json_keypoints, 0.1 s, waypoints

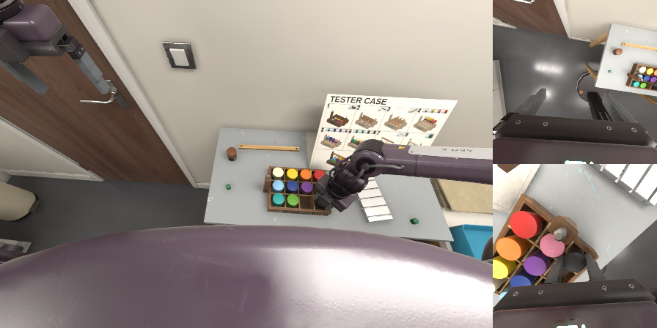R 322 -270 57, 0 0 -100, -75 -66 0, 40. L 421 333 472, 0 0 -100, 0 -100 0, 110. Base. Head 0 62. Camera 119 0 728, 47 0 -88, 0 -100 0
{"right": {"points": [322.0, -269.7, 176.8, 344.4, -250.4, 56.7, 299.3, -290.1, 57.0]}, "left": {"points": [421.6, 332.6, 592.2, 421.2, 267.5, 472.2, 421.2, 397.5, 472.1]}, "base": [0.0, 0.0, 0.000], "head": [0.000, 1.083]}

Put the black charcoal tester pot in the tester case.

{"right": {"points": [321.5, -270.5, 177.2, 350.3, -245.2, 57.4, 292.7, -294.8, 57.1]}, "left": {"points": [420.8, 332.8, 592.5, 420.6, 267.7, 472.6, 420.6, 397.7, 472.5]}, "base": [0.0, 0.4, 0.001], "head": [0.002, 1.081]}
